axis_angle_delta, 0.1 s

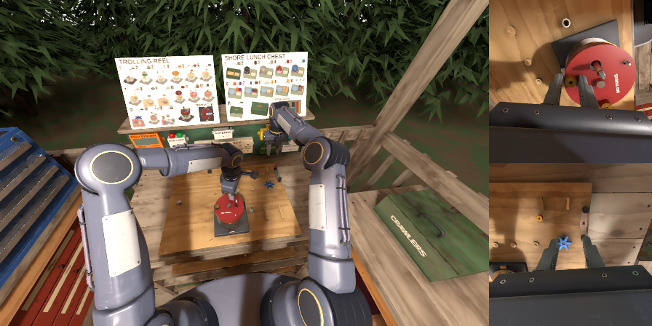R 656 -240 184, 0 0 -100, 9 -100 0, 38. L 460 -19 139, 0 0 -100, -92 40 0, 25. Base. Camera 55 -12 723, 71 -10 -70, -14 -99 0

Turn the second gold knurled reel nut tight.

right position: 0.0 0.0 0.0
left position: 0.0 -0.1 0.0; rotation: 0.00 0.00 1.00 29.4
base: 0.0 0.0 0.0
